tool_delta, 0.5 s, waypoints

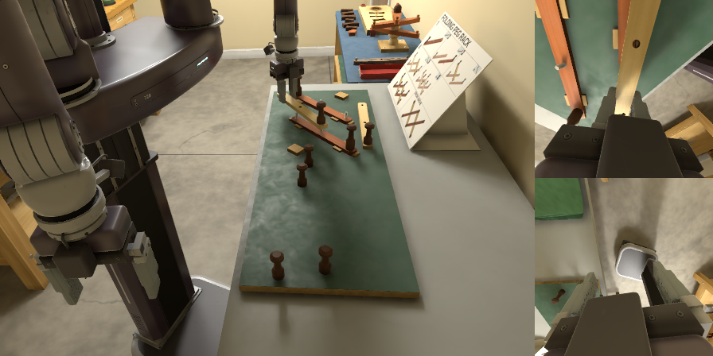R -230 405 303, 0 100 0, -100 0 -4, 94. L 28 545 1114, -1 100 -1, -89 -2 -45, 27. Base. Camera 633, -4 61 79, 100 7 0

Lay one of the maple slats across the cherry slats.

R500500500500500500500 L518485497501500413474 B500500500
